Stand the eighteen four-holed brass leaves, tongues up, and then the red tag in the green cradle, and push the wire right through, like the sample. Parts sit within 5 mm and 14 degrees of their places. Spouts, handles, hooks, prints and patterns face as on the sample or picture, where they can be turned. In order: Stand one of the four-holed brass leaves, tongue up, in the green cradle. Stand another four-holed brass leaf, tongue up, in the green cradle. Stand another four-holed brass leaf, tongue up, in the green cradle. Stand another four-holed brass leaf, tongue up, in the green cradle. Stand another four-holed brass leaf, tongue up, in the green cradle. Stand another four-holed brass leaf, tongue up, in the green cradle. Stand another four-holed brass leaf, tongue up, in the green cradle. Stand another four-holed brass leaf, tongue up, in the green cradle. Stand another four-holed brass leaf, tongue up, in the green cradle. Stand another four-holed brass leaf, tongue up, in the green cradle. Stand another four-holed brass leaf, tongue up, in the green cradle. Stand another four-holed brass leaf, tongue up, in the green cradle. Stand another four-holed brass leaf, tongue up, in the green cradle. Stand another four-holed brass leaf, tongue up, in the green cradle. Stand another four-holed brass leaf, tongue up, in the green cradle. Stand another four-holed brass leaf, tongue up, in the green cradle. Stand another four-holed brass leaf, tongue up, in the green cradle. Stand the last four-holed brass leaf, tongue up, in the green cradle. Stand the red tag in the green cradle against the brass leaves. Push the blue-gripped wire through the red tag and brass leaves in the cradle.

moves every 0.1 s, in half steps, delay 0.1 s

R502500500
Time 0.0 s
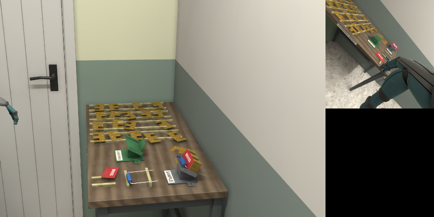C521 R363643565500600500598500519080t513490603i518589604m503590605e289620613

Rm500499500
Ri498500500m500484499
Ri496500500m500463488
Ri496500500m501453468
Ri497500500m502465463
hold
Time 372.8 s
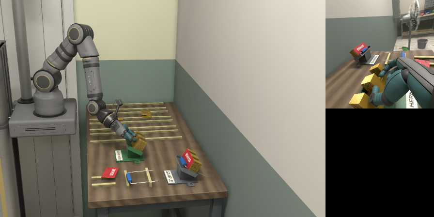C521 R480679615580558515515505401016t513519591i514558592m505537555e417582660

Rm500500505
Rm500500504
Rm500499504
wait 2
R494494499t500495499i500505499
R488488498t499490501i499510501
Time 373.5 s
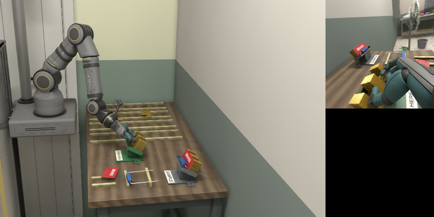C521 R480679615580558515515505401018t513518591i514561592m505536562e417582660

R481480494498500502500
R475474491495498503500t500494501
R472470485488492508500
R474472475481486515500
R475482461467476524500
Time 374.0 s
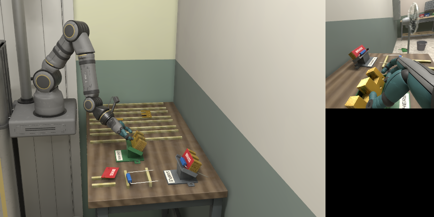C521 R475675614578560515516503401033t513508592i513571593m505536562e412578660

R477494449455466532500
R477508439445454540500e513510486
R476520432443446544500e528520481
R475534430442440548500
R473544428446436549500
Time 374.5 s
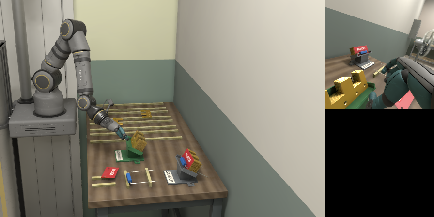C521 R469675602557582509545478413033t513508592i513571593m505536562e411578658

R473550430452434550500
R473552430458432549500
R472554432464430548500
R474552434469430547500
R478546445478440541500
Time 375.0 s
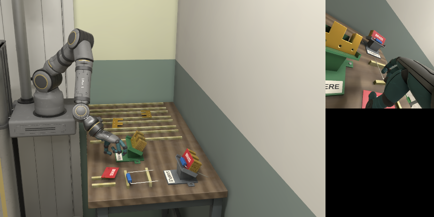C521 R462686586522598496588479458033t513508592i513571593m505536562e420588648

R482536456484452532500
R489524473492470521500
R495512485496484511500
R499504496
hold
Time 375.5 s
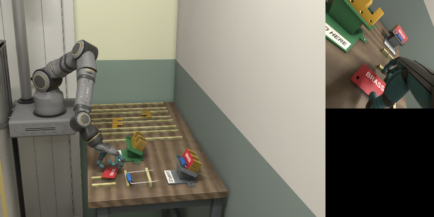C521 R457694577502599488600497492033t513508592i513571593m505536562e425597641

hold
R502500500500500500500
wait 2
R500504500500500502500
R500508500
R502514500
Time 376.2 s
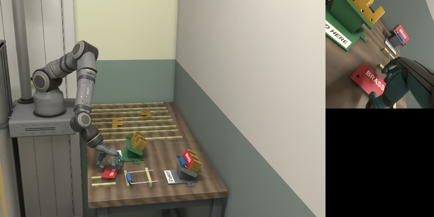C521 R457695576501599488600498492033t513508592i513571593m505536562e425598640

R502518500500500502500
R502516500e510514502
R500514500
hold
hold
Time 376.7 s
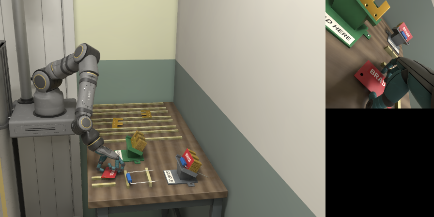C521 R457698576500599488600499493033t513508592i513571593m505536562e427600640

hold
Rt500503499i500497499
Rt500505499i500495499
hold
Rt499500500i500499500
Rt500502500i501497499m500500499
Rm500500497
Rt500505499i500495498
Rt500506499i500495499m500500497
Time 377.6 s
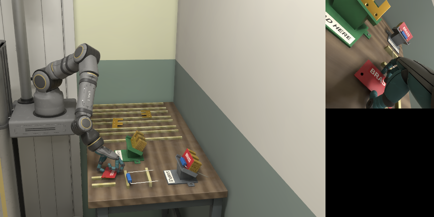C521 R457698576500599488600499492029t513510591i513568592m505536561e427601640

Rm500500497
hold
hold
R502498500
R502494500
R502490500
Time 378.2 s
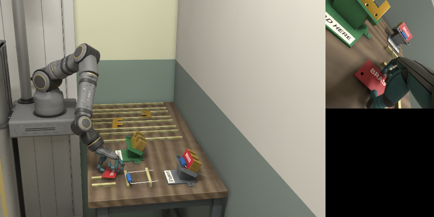C521 R457698576500599488600499492028t513511591i513568591m505536557e427601640

R500486500
R500482500
R500480500
R500478500
R502480500t500505499i501494499m500501499
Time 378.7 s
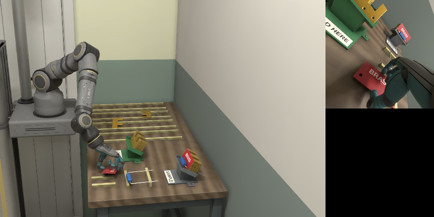C521 R457695576500599488600499493028t513512591i513568592m505536557e426599641

R502482500
R502488500t500507498i501492498m500500498
R500492500
Rm500500498
hold
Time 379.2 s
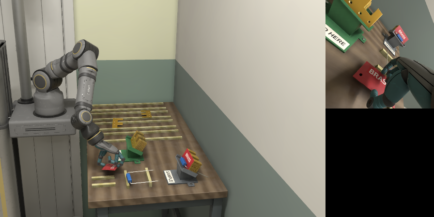C521 R458692576500599488600499493027t513512591i513568592m505537555e425597642

hold
R502496502m500501498
R501494504
R504484509501498496500
R506474513503496493500
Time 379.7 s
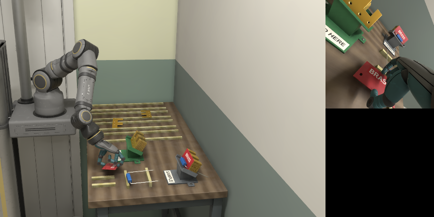C521 R458691576500599488600499492028t513513591i513568592m505538553e425597642

R510460522506494489500
R512448531511494486500
R515438538512492482500
R518436544514490478500
R521446551515488476500t501505499i501494499
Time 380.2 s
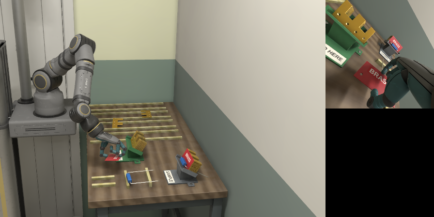C521 R460683582509599493599491496024t513515590i513565591m505538552e421591645

R526460558517486473500t501504500i500497500
R527476562518484471500t500496501i500500501m500499510
R520488547512488478500t500501501i500497502
Rt500502501i500496501
Rt501503500m500500503
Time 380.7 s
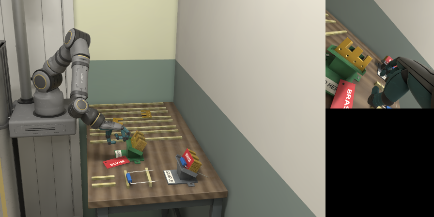C521 R465674594528596506596472504017t513518590i514559591m505537560e417586646

Rt501504500i501495500
Ri501495500
Rt501503500i501495500
Rt500503500i500495500
Rt500503500i500495500
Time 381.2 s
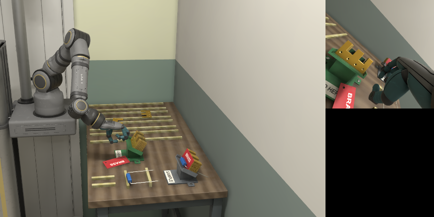C521 R466674595530595507595470504008t514523590i515552592m505536562e417586645

Rt500503500i500495500
Rt500503500i501495500
Rt500503500i501495500
Rt500504500
Rt500504500
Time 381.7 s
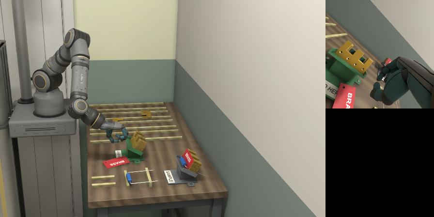C521 R466674595529595507595470504000t515528591i516544592m505536562e417586645

Rt500499500i499507500
R502500500500502502500t499492500i498513500
R504502499501508504500t499487500i498518500
R507510495504518509500t499484501i498518500
R509518494509530516500t499484502i498516501
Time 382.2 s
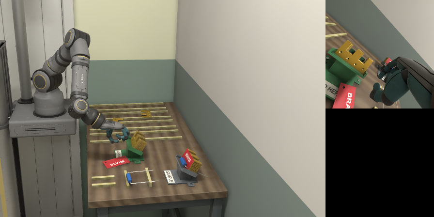C521 R466674595529596507596471503009t514523591i515555592m505537563e417586646

R510528492514548523500t499489501
R507536493517562530500
R501542496518574534500
R492548500518578534500
R485548505514574531500
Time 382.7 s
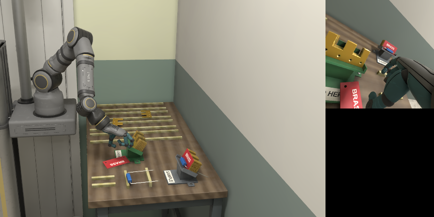C521 R467681593514599509593490465033t513508592i513570593m505537563e419585651

R480546508513568529500
R479542512510560524500
R481536513506552520500
R485530513506540513500
R490522510504528509500
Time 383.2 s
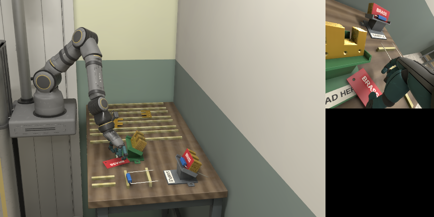C521 R462691595499599516564513424033t513508592i513571593m505537563e423587659

R493514507503518505500
R495506503
R498502502500504502500
hold
hold
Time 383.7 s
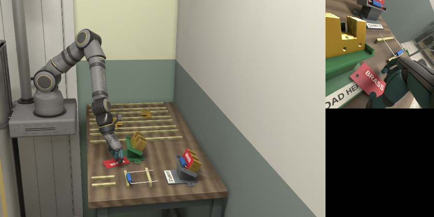C521 R460694597498598518552516416033t513508592i513571593m505537563e425589662

R502500500
hold
hold
R502506502498500500500
R502510502496502501500
R504518503494502501500
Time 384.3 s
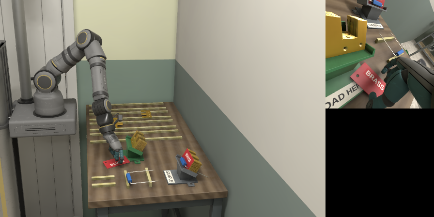C521 R461695597497598517552516416033t513508592i513571593m505537563e426590662

R504522503493502503500
R504520503496502501500
R502516502
hold
R500504502
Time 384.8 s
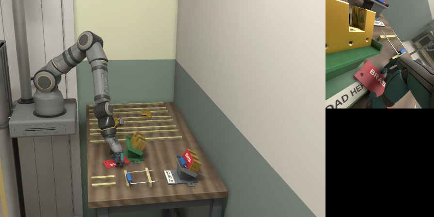C521 R461698597497599514550513415033t513508592i513570592m505537563e427591662

R500504502
hold
hold
hold
Rt500504498i500497499
Rt500505498i500495499
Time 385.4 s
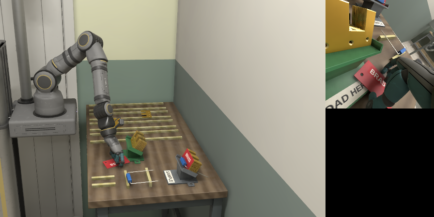C521 R461698597497599513550513415033t513508592i513570592m505537563e427591662

Rt500505499
Rt499500500i500499500
Rt500502500i501497499m500500499
Rt500503500i500496499m500500497
Rt500504499i500495499
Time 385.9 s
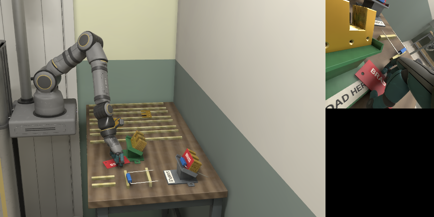C521 R461699598497599514550513415029t513511591i513568591m505537562e427591662

Rm500500497
Rm500500497
hold
hold
R502500500
R502498500
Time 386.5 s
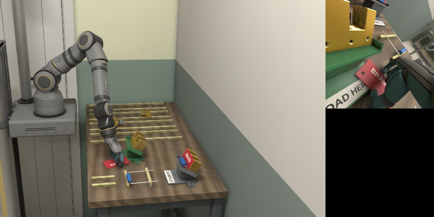C521 R461699598497599514551514415028t513512591i513569591m505537557e427591662

R500492500
R498488500
R494484499
R490482498
R488480498
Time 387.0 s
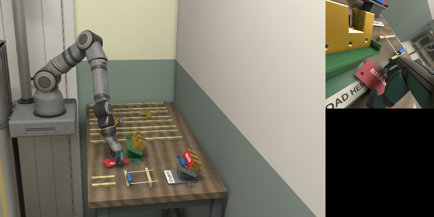C521 R461697598497599514551514415028t513512591i513569591m505537557e426590662

R486482497
R486484497t500504499i501493499m500500498
R488488498
Rt500506499i501492499m500500498
hold
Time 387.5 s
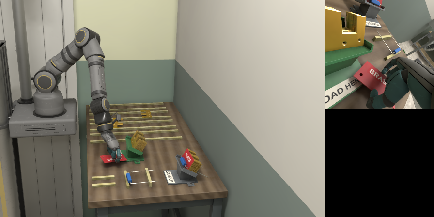C521 R458693597497599514550514415028t513512591i513568591m505537556e424588663

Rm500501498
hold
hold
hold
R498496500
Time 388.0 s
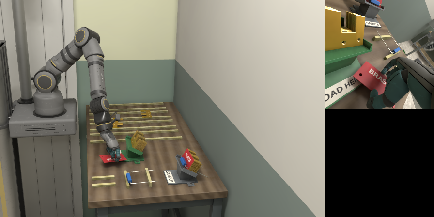C521 R457693597497599514550514415028t513512591i513568592m505538554e424587663

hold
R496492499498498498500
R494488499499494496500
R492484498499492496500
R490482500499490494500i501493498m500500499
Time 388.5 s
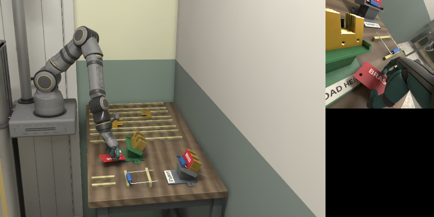C521 R457692597498599513552513415027t513513591i513567592m505538553e422586662

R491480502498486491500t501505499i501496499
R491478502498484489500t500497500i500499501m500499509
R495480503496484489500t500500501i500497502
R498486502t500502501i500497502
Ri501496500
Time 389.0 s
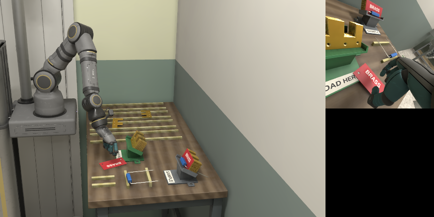C521 R455688597503599512561508421018t513517590i514559591m505536560e417582660

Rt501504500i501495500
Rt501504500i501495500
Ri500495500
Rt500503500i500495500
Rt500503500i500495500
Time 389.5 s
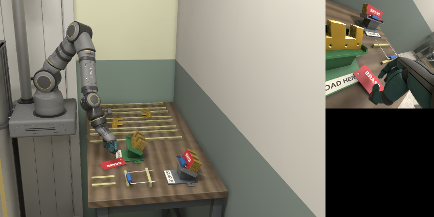C521 R455687597504599511562506422008t514523591i515552592m505537562e416581660

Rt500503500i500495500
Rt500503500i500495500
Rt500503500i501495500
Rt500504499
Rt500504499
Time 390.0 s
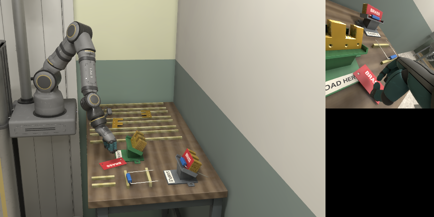C521 R455687597504599511562506422001t514527591i516546592m505537562e416581660

Rt500505500
Rt500501500i499506500
R502502498t500494500i498511500
R502504498500502502500t500487500i498515500
R505510497499504504500t499484501i498517500
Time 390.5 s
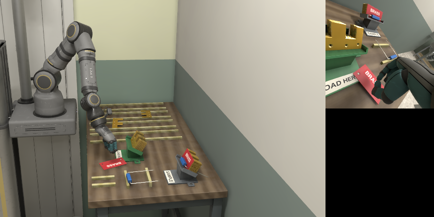C521 R455687597504599511562506422000t514530590i515548592m505537562e416581660

R507514495499508504500t498483502i498518501
R510518492501510504500t499487502
R510520492501510506500t499492501
R510522492500510508500
R510522492500510508500
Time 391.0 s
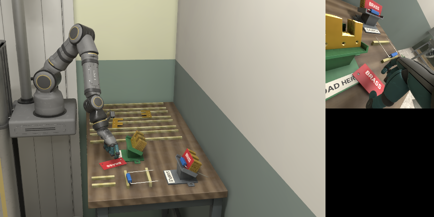C521 R456690596501599511558508419032t513509593i513570593m505537562e419584660

R508520491501510506500
R508518491499510506500
R507514493499508504500
R507510497
R504504499500502502500
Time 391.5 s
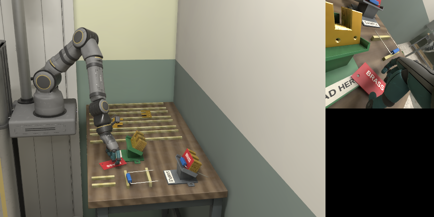C521 R458695594497599511551511415033t513508593i513571593m505537562e423588659

hold
R500500500
hold
hold
R500502500
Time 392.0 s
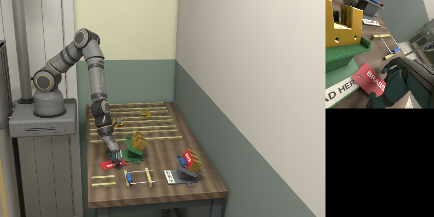C521 R458695594496599511550511414033t513508593i513571593m505537562e424588659

R500506502
R500512502502500498500
R498516502
R498516500
R500512502
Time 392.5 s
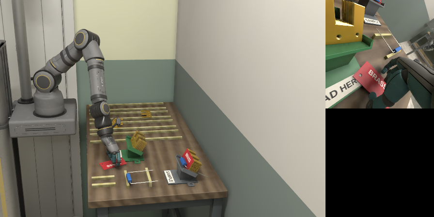C521 R458697595497599512550512414033t513508593i513571593m505537562e424589658

hold
R502504502
hold
R502504500500500500500
hold
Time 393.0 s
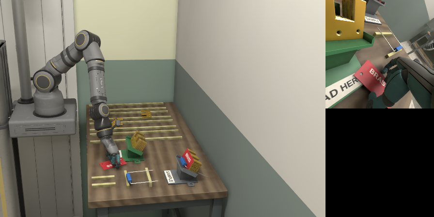C521 R458699594497599512550511414033t513508593i513571592m505537562e425590658

hold
hold
Rt500503498i500498499
Rt501505498i501495499
R500502502
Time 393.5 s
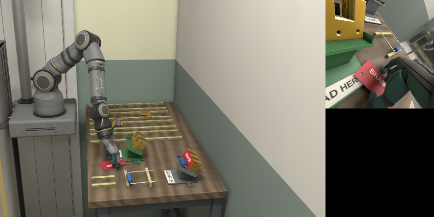C521 R458699594498599511550511414031t513509592i513569592m505537562e425590658

Rt500501500i500500499
Rt499502500i500498500m500500499
Rm500500497
Rt500503500i501495500
Rm500500497
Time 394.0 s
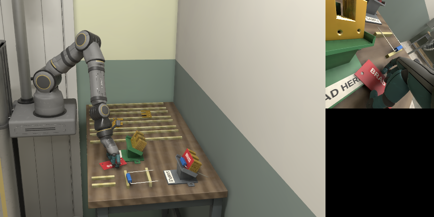C521 R458699595497599512550511414029t513511591i513568591m505537560e425590658

Rt500504499m500500497
hold
Rm500500498
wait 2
R502500500
R502498500
